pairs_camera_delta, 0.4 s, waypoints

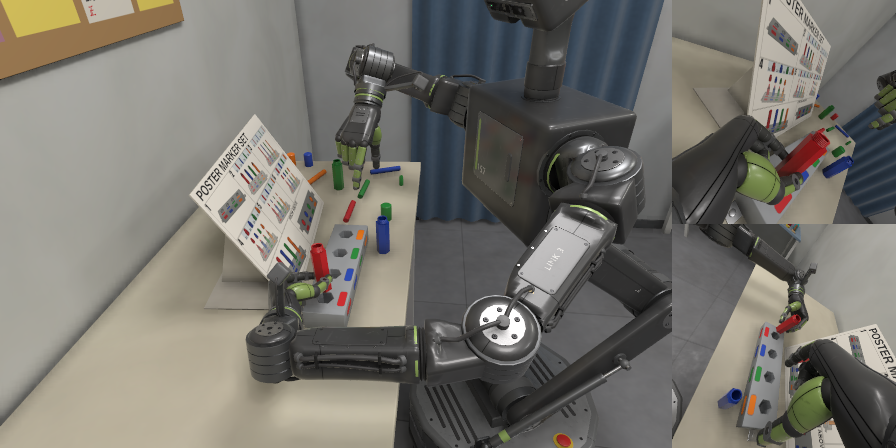R 63 -106 918, 8 85 52, -46 49 -74, 62, tips 15 -7 124, 15 96 125, 7 43 74, -10 40 66, -21 39 59. L -32 101 794, 67 -17 72, 74 22 -63, 11, tips 21 -28 125, 15 -63 125, 6 -45 63, -10 -43 56, -22 -41 51. Base. Camera 599, -8 -84 -53

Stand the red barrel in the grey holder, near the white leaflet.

R: position x=-40 y=+42 z=-71 rotation rx=-4.4 ry=-5.4 rz=-3.5 grip=-24 thumb thumb_x=+0 thumb_y=+17 thumb_z=+1 index index_x=+0 index_y=-20 index_z=+0 middle middle_x=+0 middle_y=+0 middle_z=+0 ring ring_x=+0 ring_y=+0 ring_z=+0 little little_x=+0 little_y=+1 little_z=+0 | L: position x=-1 y=+1 z=-1 grip=-11 thumb thumb_x=+0 thumb_y=-15 thumb_z=-4 index index_x=+2 index_y=+15 index_z=-5 middle middle_x=+0 middle_y=+0 middle_z=+0 ring ring_x=+0 ring_y=+0 ring_z=+1 little little_x=+1 little_y=+1 little_z=+0 | base forward=+0 left=+0 turn_left=+0.0
